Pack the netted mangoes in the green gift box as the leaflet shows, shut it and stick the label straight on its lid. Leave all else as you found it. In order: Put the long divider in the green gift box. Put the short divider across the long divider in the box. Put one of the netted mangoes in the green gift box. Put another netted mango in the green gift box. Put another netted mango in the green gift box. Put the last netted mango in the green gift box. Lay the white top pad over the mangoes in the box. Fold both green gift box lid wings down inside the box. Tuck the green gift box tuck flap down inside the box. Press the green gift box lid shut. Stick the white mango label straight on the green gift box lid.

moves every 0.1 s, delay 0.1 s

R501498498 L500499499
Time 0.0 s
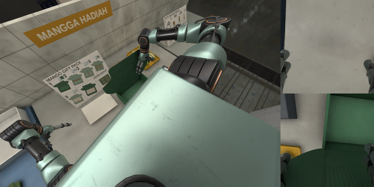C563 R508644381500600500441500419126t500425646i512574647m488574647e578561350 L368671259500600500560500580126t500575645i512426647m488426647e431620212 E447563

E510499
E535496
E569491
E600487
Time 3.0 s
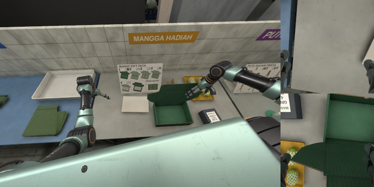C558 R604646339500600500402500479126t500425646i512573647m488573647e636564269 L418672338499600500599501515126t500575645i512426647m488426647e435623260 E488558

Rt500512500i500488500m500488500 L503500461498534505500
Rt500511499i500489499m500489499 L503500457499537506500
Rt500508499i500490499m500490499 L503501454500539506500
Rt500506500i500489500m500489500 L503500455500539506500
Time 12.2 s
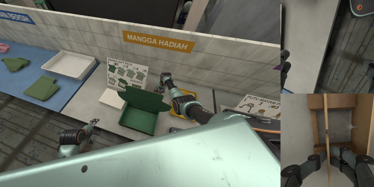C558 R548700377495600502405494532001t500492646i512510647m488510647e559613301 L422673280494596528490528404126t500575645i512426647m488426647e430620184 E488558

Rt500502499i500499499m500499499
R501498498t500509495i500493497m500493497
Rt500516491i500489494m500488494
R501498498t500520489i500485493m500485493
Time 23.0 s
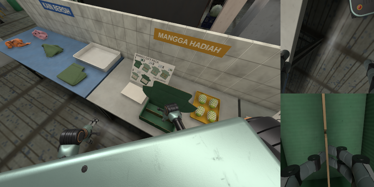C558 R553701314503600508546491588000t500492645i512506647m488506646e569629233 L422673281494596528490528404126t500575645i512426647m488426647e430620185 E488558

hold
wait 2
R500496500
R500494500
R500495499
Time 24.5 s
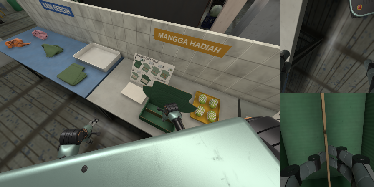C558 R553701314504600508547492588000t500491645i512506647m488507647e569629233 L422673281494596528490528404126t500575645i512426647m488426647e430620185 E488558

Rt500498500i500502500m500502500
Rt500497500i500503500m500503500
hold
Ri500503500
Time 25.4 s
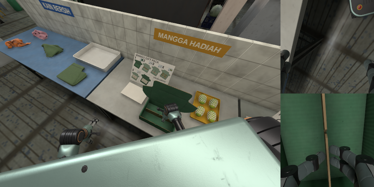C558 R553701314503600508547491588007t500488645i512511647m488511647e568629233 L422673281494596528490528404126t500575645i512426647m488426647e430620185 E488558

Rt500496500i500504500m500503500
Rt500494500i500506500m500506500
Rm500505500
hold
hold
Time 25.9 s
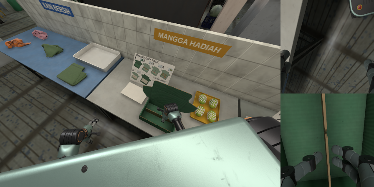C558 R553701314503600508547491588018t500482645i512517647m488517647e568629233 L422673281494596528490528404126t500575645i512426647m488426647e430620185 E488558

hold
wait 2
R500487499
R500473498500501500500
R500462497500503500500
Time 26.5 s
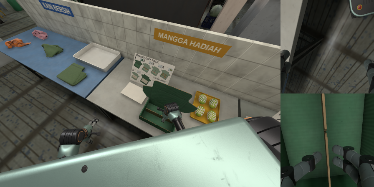C558 R553696313503600508547491588018t500482645i512517647m488517647e569629232 L422673281494596528490528404126t500575645i512426647m488426647e430620185 E488558

R502458494499507499500
R512465482498520498500
R522477470496533496500t500496500i500504500m500504500
R531489460494540496500t500495500i500505500m500505500
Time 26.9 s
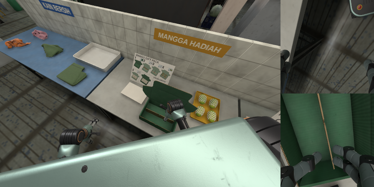C558 R559681304509600502574492567021t500480645i512519647m488518647e574627228 L422674281494596528490528404126t500575645i512426647m488426647e430620185 E488558

R535497458494540497500
R540503459493539498500
R542506462493537499500
R545510467494535499500
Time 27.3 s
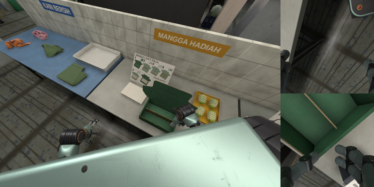C558 R574682289510599489597493525028t500477645i512522647m488521647e602614225 L422673281494596529490528404126t500575645i512426647m488426647e430620185 E488558

R545512477495530500500
R548514488495529501500
R553514505495529501500
R556512522495528501500
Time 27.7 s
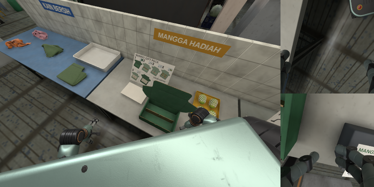C558 R597689285501598478597494477028t500477645i512522647m488522647e627591237 L422673281494596529490528404126t500575645i512426647m488426647e430620185 E488558

R554506535496524501500
R552500539497521502500
R552495539498518502500
R553491535498515501500
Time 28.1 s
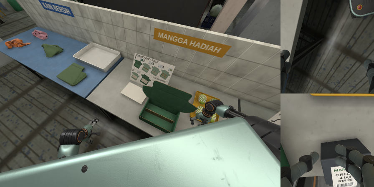C558 R619689301491596475587495450028t500477645i512522647m488522647e631586250 L422673281494596528490528404126t500575645i512426647m488426647e429620185 E488558

R556488529499511501500
R557487522499508500500
R554489514500505500500
R542492506
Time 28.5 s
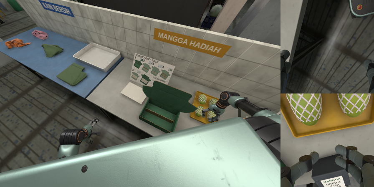C558 R642684309487596474581495441028t500477645i512522647m488522647e630587258 L422673281494596528490528404126t500575645i512426647m488426647e429620185 E488558

R523495501
R506497499500500499500
hold
hold
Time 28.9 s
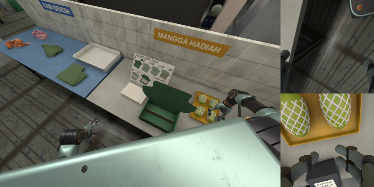C558 R645683310487596475581495441028t500477645i512522647m488522647e630587260 L422673281494596528490528404126t500575645i512426647m488426647e429620185 E488558

hold
hold
B505503503
B516507508
R498499501 B529513515
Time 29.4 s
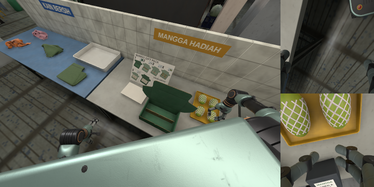C558 R645684311487596475581495441028t500477645i512522647m488522647e628587262 L421673282493595529490528405126t500575645i512426647m488426647e428620187 E488558

B541519521
B549523526
B555526529
B557527530
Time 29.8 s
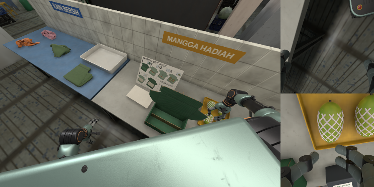C558 R645684310488596475581495441028t500477645i512522647m488522647e630587260 L421674281494596528490528404126t500575645i512426647m488426647e429620185 E488558

B555526529
B550523527
B543520523
B532515517
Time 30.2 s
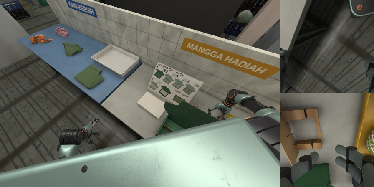C558 R646684309488596474581494441028t500477645i512522647m488522647e631587259 L422674280494596528490528404126t500575645i512426647m488426647e430620183 E488558

B520509511
hold
hold
hold
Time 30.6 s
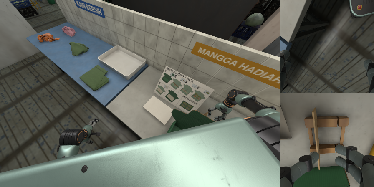C558 R646683309488596474581494441028t500477645i512522647m488522647e631586259 L422673280494596528490528404126t500575645i512426647m488426647e430619183 E488558

hold
hold
hold
hold
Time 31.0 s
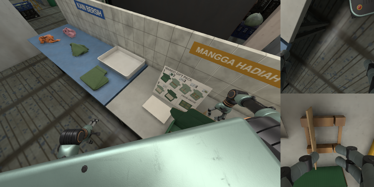C558 R645684310487596475581495441028t500477645i512522647m488522647e629587261 L421673281494596529490528404126t500575645i512426647m488426647e429620185 E488558

hold
hold
R496511511500502500500
R491523523500503499500
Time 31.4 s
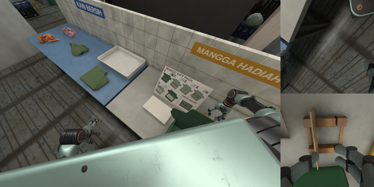C558 R645685312488596475580495440028t500477645i512522647m488522647e628591262 L421673281494596529490528404126t500575645i512426647m488426647e429620185 E488558

R489529521
R493527511500501499500
R497522503
R499515500t500504500i500494499m500495499
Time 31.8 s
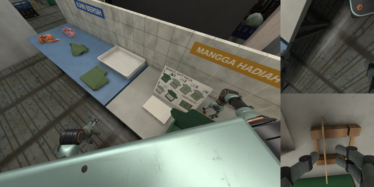C558 R643697317487596475579494438028t500477645i512522647m488522647e617603270 L422673280494596528490528404126t500575645i512426647m488426647e430620184 E488558

R500508498t500505500m500494499
R499503498t500505500i500494500m500494500
R499501499t500505500i500495500m500495500
Rt500505500i500495500m500496500
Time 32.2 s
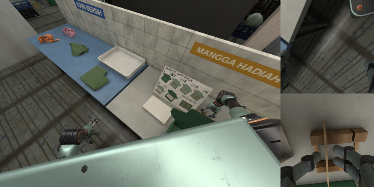C558 R643699317488596475579494439017t500482645i512516647m488516647e615604272 L422673281494596528490528404126t500575645i512426647m488426647e429620185 E488558

Rt500505500i500494500m500495500
Rt500505500i500495500m500495500
Rt500505500i500495500m500495500
Rt500505500i500494500m500495500
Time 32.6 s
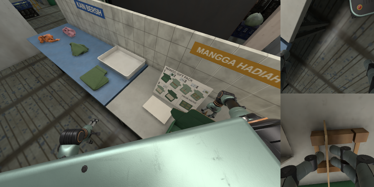C558 R643699317488596475579494439005t500488645i512510647m488510647e615604272 L422673281494596528490528404126t500575645i512426647m488426647e430620185 E488558

Rt500505500i500494500m500495500
Rt500505500m500495500
R499498499t500506497i500495497m500496498
Rt500513493i500490494m500491495
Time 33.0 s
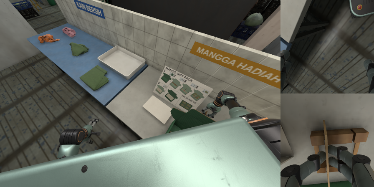C558 R643699318488596475579494439000t500491646i512507648m488508647e615604272 L422673281494596528490528404126t500575645i512426647m488426647e430620185 E488558

Rt500519489i500485492m500486492
Rt500518490i500486493
Ri500485493
hold
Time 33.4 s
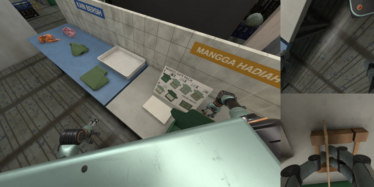C558 R643699317488596475579494439000t500492645i512507646m488507646e615604272 L422673281494596528490528404126t500575645i512426647m488426647e430620185 E488558

R499491499
R500478499
R497469497500493500500
R491468494500482500500
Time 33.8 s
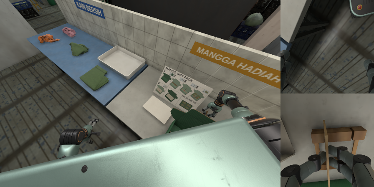C558 R643694317488596475579494439000t500492645i512506646m488507646e621600267 L422673281494596528490528404126t500575645i512426647m488426647e430620185 E488558

R484474490500473501500
R478480487500469501500
R473485486500468500500
R470487487500468500500
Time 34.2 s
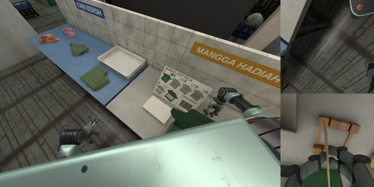C558 R636684313499596472596494474000t500492645i512506646m488507646e628590259 L422673281494596528490528404126t500575645i512426647m488426647e430620185 E488558

R469487489499468500500
R469487491499467500500
R468486494500467501500
R469484497500468501500
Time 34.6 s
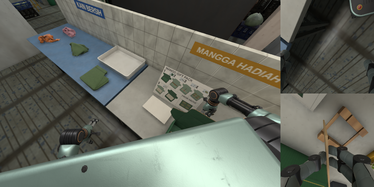C558 R623679309513596475597493522000t500492645i512506646m488507646e632584256 L422673281494596528490528404126t500575645i512426647m488426647e430620185 E488558

R469483500500468500500
R469482503500468500500
R469482506500468500500
R470482509500468500500
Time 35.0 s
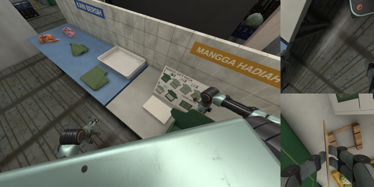C558 R609671311523596485573493568000t500492645i512506646m488507646e631587254 L422673281494596528490528404126t500575645i512426647m488426647e430620185 E488558

R470482512500468500500
R471483514500468500500
R471484516500467500500
R471485517500467499500
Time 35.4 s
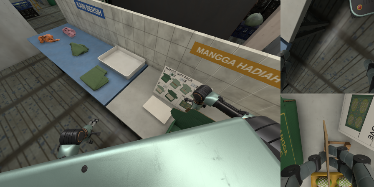C558 R599665316527596496538493592000t500492645i512506646m488507646e623600252 L422673281494596528490528404126t500575645i512426647m488426647e430620185 E488558

R470488518500468499500
R469490518500468500500
R467493518500467500500
R466497517501467500500
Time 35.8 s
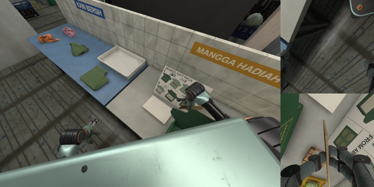C558 R584660325526596510487493599000t500492645i512506646m488507646e607615251 L422673281494596528490528404126t500575645i512426647m488426647e430620185 E488558

R464500515501467500500
R463504513500467500500
R461508510500466500500
R461511507501467499500
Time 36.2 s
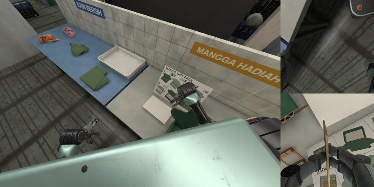C558 R568662331518596521442493581000t500492645i512506646m488507646e586627248 L422673281494596528490528404126t500575645i512426647m488426647e430620185 E488558

R461513504501467500500
R461514501500467500500
R462513500500469500500
R464510500501471500500
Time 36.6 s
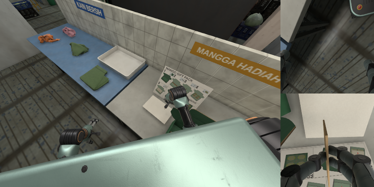C558 R552668333506596527412493547000t500492645i512506646m488507646e567631243 L422673281494596528490528404126t500575645i512426647m488426647e430620185 E488558

R473506499501479500500
R487502499500489500500
hold
hold
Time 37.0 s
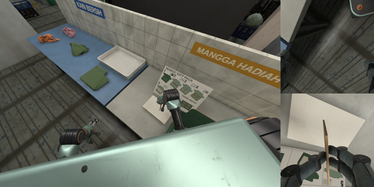C558 R545669333501596528404493528000t500492645i512506646m488507646e560631241 L422674281494596528490528404126t500575645i512426647m488426647e430620185 E488558

R501500499
hold
hold
hold
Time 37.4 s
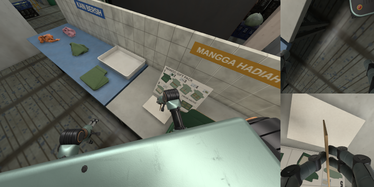C558 R545669333501596528404493529000t500492645i512506646m488507646e560631241 L422673281494596528490528404126t500575645i512426647m488426647e430620185 E488558

hold
R502500500
hold
hold
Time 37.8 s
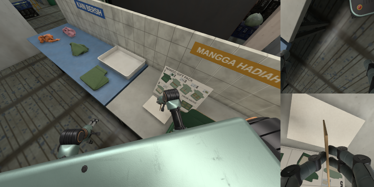C558 R545670333501596528404493529000t500492645i512506646m488507646e561631241 L422673281494596528490528404126t500575645i512426647m488426647e430620185 E488558

R500499499
hold
hold
B496505500
B488514500
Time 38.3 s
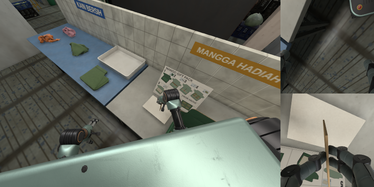C558 R545670333501596528404493529000t500492645i512506646m488507646e560631240 L422673281494596528490528404126t500575645i512426647m488426647e430620184 E488558

B479525500
R497497494501500500500 B471534501
R495496493 B465541501
B460547501
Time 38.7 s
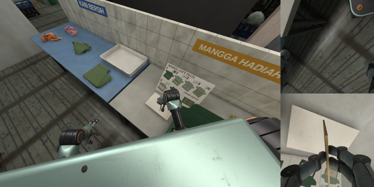C558 R544669332501596528405492529000t500492645i512506646m488507646e562631242 L422673280494596528490528404126t500575645i512426647m488426647e431620186 E488558

B458551500
B459550500
B460548500
B464543501
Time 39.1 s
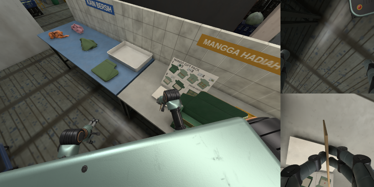C558 R545669333501596529405492529000t500492645i512506646m488507646e563631244 L422674281494596529490528404126t500575645i512426647m488426647e433620188 E488558

B469537501
B476529500
B484519500
B492509500
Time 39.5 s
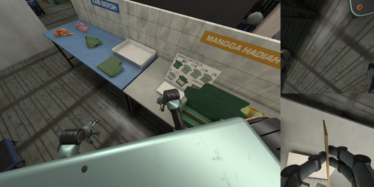C558 R546669334501596529405492529000t500492645i512506646m488507646e563631243 L423674282494596529490528405126t500575645i512426647m488426647e432620187 E488558

B493502496
B485500488
B472501479
B459503470
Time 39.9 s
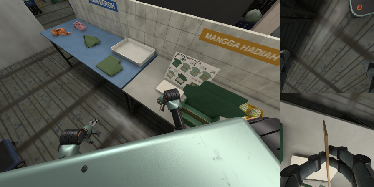C558 R545670331501596528405493529000t500492645i512506646m488507646e561631237 L422674279494596528490527404126t500575645i512426647m488426647e430620181 E488558

B449504463
B440505456
B437506453
B433506450
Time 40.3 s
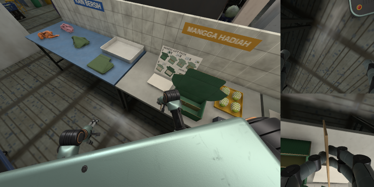C558 R545669333501596529405492529000t500492645i512506646m488507646e559631245 L422673281494596529490528405126t500575645i512426647m488426647e430620187 E488558

B437505452
B439505454
B446505460
B456504467
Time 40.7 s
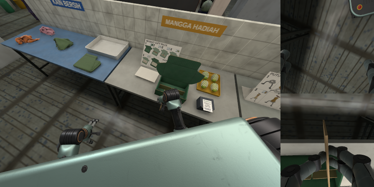C558 R545669333501596529405492529000t500492645i512506646m488507646e559631245 L421673281494596529490528404126t500575645i512426647m488426647e429620188 E488558

B466502474
B480501484
hold
B506496499
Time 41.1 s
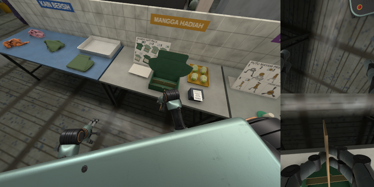C558 R545669334501596529405492529000t500492645i512506646m488507646e560631243 L422673282494596529490528405126t500575645i512426647m488426647e430620187 E488558

B518490501
B530483501
B539478500
B547472500
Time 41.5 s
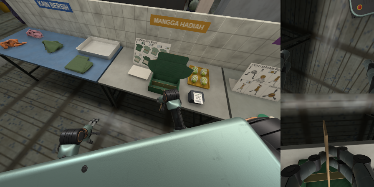C558 R545669334501596529405492529000t500492645i512506646m488507646e562631242 L422674282494596529490528405126t500575645i512426647m488426647e431620187 E488558

B553469500
B556467500
B556468500
B555469500
